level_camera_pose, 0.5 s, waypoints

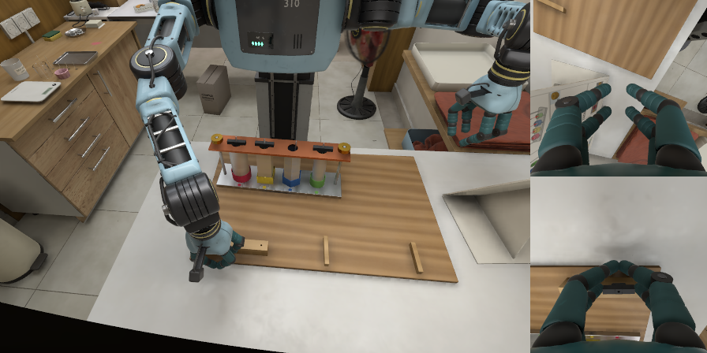R -124 548 242, 0 100 2, -100 0 9, 0, tips 19 -6 130, 19 7 130, -19 30 131, -19 -30 131. L 431 408 455, 0 100 0, -27 0 96, 19, tips 19 18 131, 19 -18 131, -19 -18 131, -19 18 131. Base. Camera 608, -3 76 65, 100 4 0
R469637310500600502400500509000t500500500i500500500m500500500r500500500 L608602364500600500473500596019t500500500i500500500m500500500r500500500 B500500500

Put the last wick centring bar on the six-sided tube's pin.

R471632313500600503400500496000t500501500i500497499m500495499r500505499 Li500499500
